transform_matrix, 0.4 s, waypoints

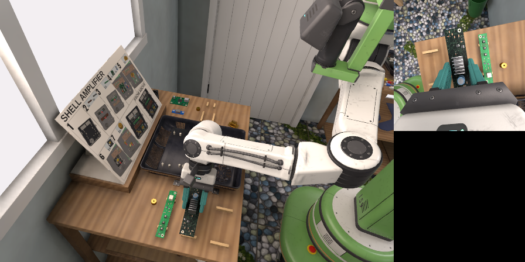R 644 450 89, -7 44 -90, 99 17 0, 41. Base. Camera 548 789 778, 21 -66 -72, -93 -37 7
matrix: -0.154 0.985 -0.075 0.644 0.882 0.171 0.439 0.450 0.445 0.002 -0.895 0.089; gripper: 0.041
base: 0.000 0.000 0.000

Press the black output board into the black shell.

matrix: -0.154 0.985 -0.076 0.690 0.882 0.172 0.439 0.391 0.445 0.001 -0.895 0.112; gripper: 0.030
